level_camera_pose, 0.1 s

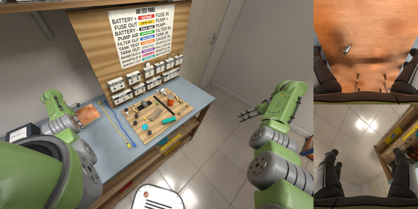R 612 575 385, 0 100 0, -97 0 23, 126, tips 18 -74 147, 18 74 147, -18 74 147, -18 -74 147. L -595 683 443, 0 100 0, 71 0 -70, 126, tips 18 100 127, 18 -103 128, -18 -103 128, -18 102 129. Base. Camera 684, 0 74 67, 100 0 0
R653644346500600500403500523126t500500500i500500500m500500500r500500500 L351671361500600500571500430126t500500500i500500500m500500500r500500500 B500500500

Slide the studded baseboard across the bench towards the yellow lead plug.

Lt500494505i500510506m500510506r500491506
